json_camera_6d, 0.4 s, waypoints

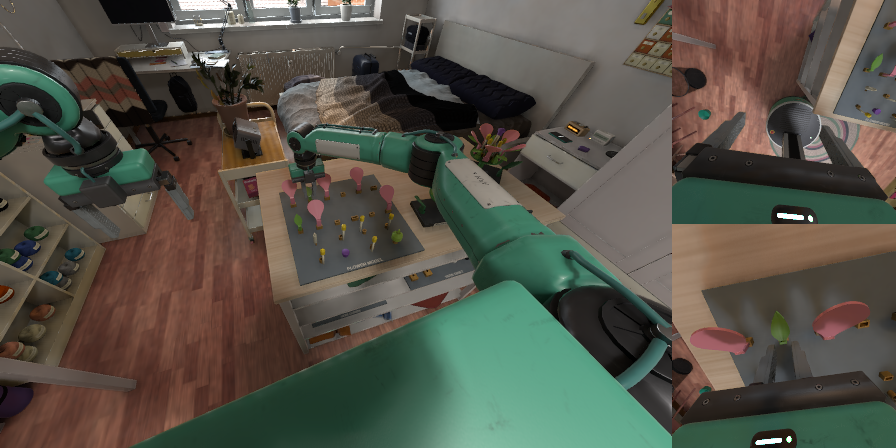R -95 -112 811, 1 67 74, 95 -23 20, 22. L -331 -6 401, -1 65 76, 93 -27 24, 110. Base. Camera 1448, 1 -65 -76
{"right": {"position": [-0.095, -0.112, 0.811], "rotation": [-0.304, -0.703, 0.643, 0.953, -0.233, 0.196], "gripper": 0.022}, "left": {"position": [-0.331, -0.006, 0.401], "rotation": [-0.363, -0.713, 0.600, 0.932, -0.270, 0.242], "gripper": 0.110}, "base": [0.000, 0.000, 0.000]}

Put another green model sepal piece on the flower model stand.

{"right": {"position": [-0.094, -0.096, 0.826], "rotation": [-0.304, -0.698, 0.648, 0.953, -0.226, 0.203], "gripper": 0.022}, "left": {"position": [-0.331, -0.006, 0.401], "rotation": [-0.363, -0.713, 0.600, 0.932, -0.271, 0.241], "gripper": 0.110}, "base": [0.000, 0.000, 0.000]}
